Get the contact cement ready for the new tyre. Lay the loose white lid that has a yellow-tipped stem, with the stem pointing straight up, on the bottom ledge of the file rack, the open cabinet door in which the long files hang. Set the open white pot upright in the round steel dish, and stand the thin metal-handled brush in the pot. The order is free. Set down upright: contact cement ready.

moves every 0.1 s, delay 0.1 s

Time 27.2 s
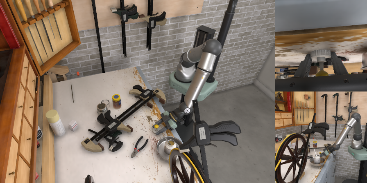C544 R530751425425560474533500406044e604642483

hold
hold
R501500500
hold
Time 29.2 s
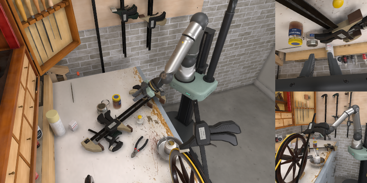C544 R495710456421560489514500401028e589619515

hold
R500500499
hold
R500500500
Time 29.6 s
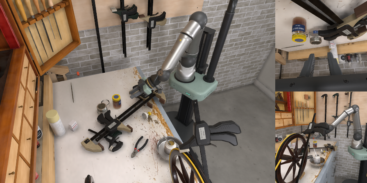C544 R492709458421560490512500401028e587618517

hold
hold
R508504499502496497505
R516509499505492494513
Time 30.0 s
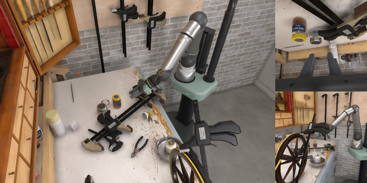C544 R493709458421561490513500401028e587618517

R523513498507488492500
R528516497508486490508
R531517498509485489500
R531517499510484489509
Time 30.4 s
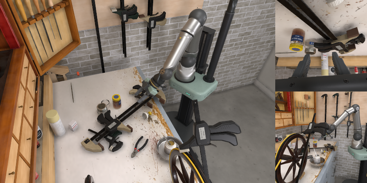C544 R504715457432572484532508406049e587616522

R531517498510484489500
R531517498509484489508
R530517499509484489500
R529516499509485490504
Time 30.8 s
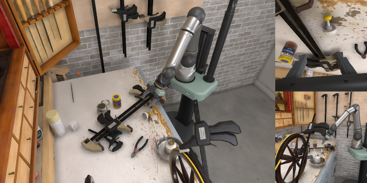C544 R518722457449584480555514418066e586615526

R524513499507488492500
R518509499505491494500
R509505500503495496500
hold
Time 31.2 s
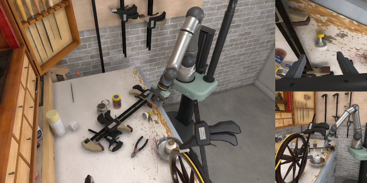C544 R527727457462590482570515430070e584615527

hold
hold
R495510498500502500496
R489522495500503500491
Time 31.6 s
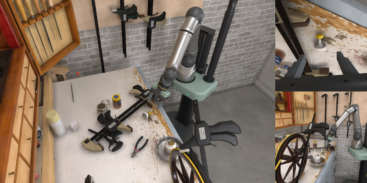C544 R527728457462591482570515430069e584615527

R484531493501504500500
R482534493500505500500
R484531494
R487525495500502501500
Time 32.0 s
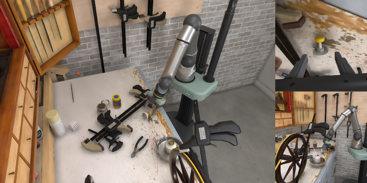C544 R520742454462591485565515426061e579620514

R491520497
R493517497
R496509498
R499503500
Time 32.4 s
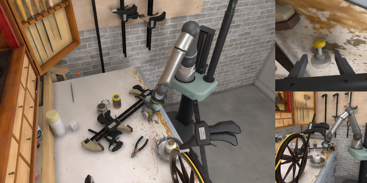C544 R516750452461591485564516425061e576626504

hold
R500500500500500500467
hold
hold
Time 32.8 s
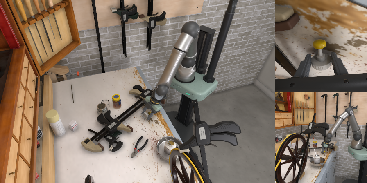C544 R516750452461591485564516425044e576626504

hold
hold
hold
hold
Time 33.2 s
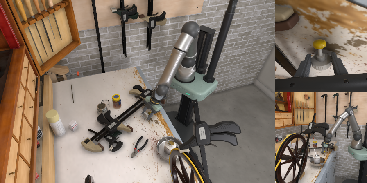C544 R516750452461591485564516425043e576626504

hold
R500500501
hold
hold
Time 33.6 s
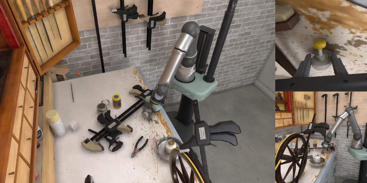C544 R516750452461591485564516425043e576626504

hold
R499485500
R499470501
R496458505502498500500
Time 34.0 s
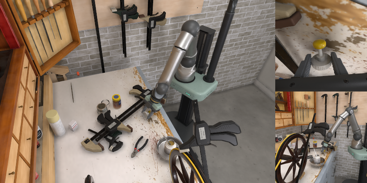C544 R516746452460591485564516425043e576625506

R490453508506497500500
R482455515510495500500
R475461521514492500500
R470470526517490500500
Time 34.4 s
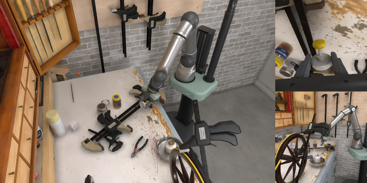C544 R510726457461592493569524432043e576619519

R468478527518490500500
R467481528518490501500
R467481528518490501500
R467481528518490501500
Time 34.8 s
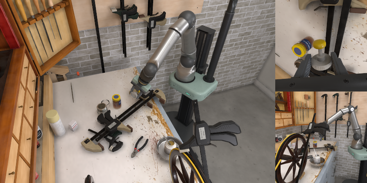C544 R496716469460591511578540452043e573619522

R466481528518490501500
R467481527518490501500
R467480527518490500500
R467480527518490500500
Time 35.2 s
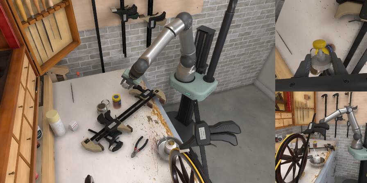C544 R481707481456585529583550477043e568620521

R467480528518490501500
R467479527518490501500
R467479526518490501500
R466480526518489501500
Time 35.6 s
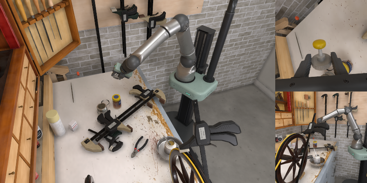C544 R466698493450575544584553504043e563623519

R467479526518489501500
R467479527518490501500
R466479526518490501500
R466479525517490501500
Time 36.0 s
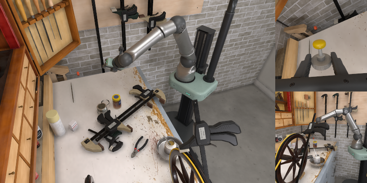C544 R451689505442561554581549532043e559625519

R467479525517489501500
R467478525518489501500
R466478525518490501500
R466479525518490501500
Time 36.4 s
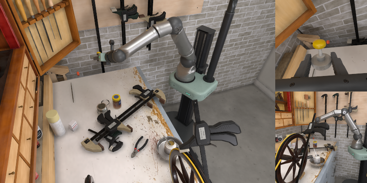C544 R436679515432545558573538557043e555626519

R466479524518489501500
R467478524517489501500
R467479524517489501500
R467479523517490501500
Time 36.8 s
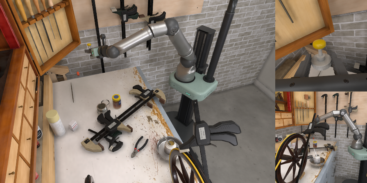C544 R421670526423529557563520575043e550629520

R469480522517490501500
R474483518514491501500
R481488513510493501500
R490493506505497500500
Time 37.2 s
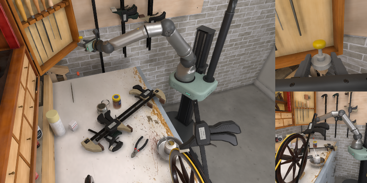C544 R408662535415515551551502586043e545631522

R497498502502499500500
hold
hold
R488508504499500500500
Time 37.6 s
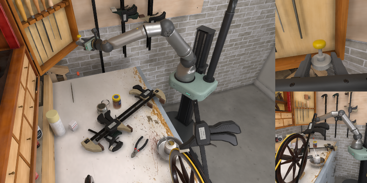C544 R407661536414514549550499587043e544632523

R476515509
R468519512
R468517512500499500500
R471513512
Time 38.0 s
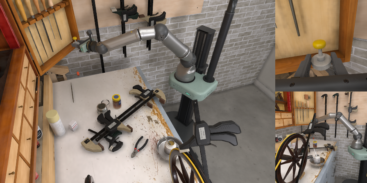C544 R396667540414514550550500587043e536638522

R475509511
R478506509
R481506507
R488508504
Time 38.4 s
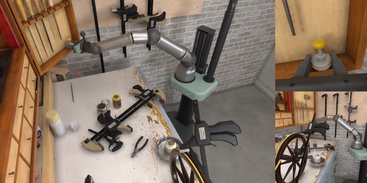C544 R385671544414515549549500587043e525647525

R496507501
R499505500
hold
hold
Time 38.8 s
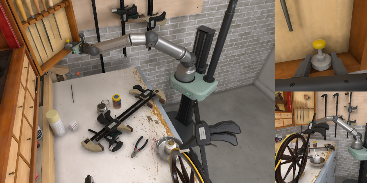C544 R383674545414514549549500587043e522651525

hold
R500500500499500500527
hold
hold
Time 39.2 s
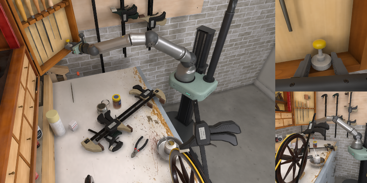C544 R383674545414515549549501587060e522651525

hold
R506497497
R517492493
R530487488
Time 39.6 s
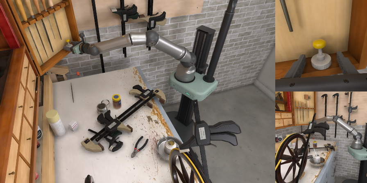C544 R385673544414515548549501587070e523650525

R540485485e534467494
R544485483500500500500
R544487482
R538490484
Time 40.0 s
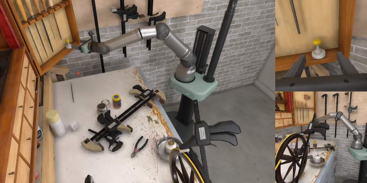C544 R402667537413514548549501587070e537636522

R529492489
R517496494
R507499497
hold
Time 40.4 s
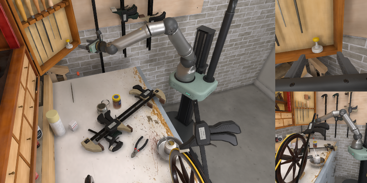C544 R413664533414514548549501587070e548629522

hold
hold
hold
hold
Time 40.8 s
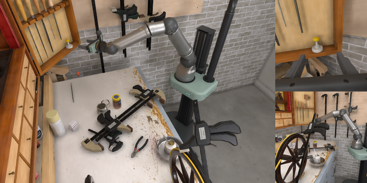C544 R413664533414515548549501587070e549628522

hold
hold
hold
hold
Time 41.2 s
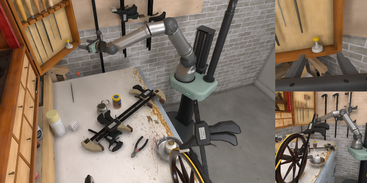C544 R413664533414515548549501587070e549628522

hold
hold
hold
hold
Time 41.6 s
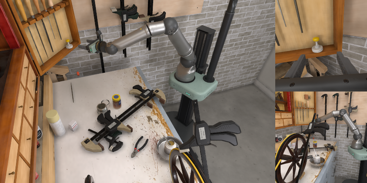C544 R413664533414515548549501587070e549629522

hold
hold
hold
hold
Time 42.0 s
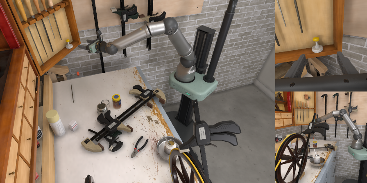C544 R413664533414515548549501587070e549629522

done
